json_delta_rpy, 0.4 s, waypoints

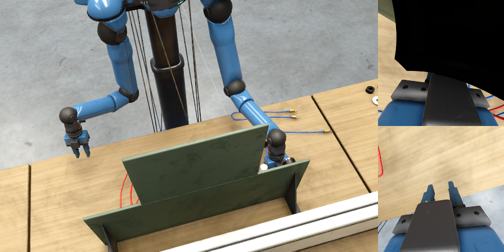R 296 -491 133, 26 -5 -97, -18 -98 0, 37. L 622 325 69, 36 0 -93, 1 -100 0, 15. Base. Camera 1206 -141 1473, -56 10 -82, 25 97 -6

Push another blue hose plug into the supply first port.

{"right": {"position": {"x": 2.8, "y": 0.3, "z": -0.8}, "rotation": {"roll": 0.0, "pitch": 0.2, "yaw": 0.0}}, "left": {"position": {"x": 16.1, "y": 0.1, "z": 2.8}, "rotation": {"roll": 0.5, "pitch": -2.0, "yaw": 0.0}, "grip": 0.00}}
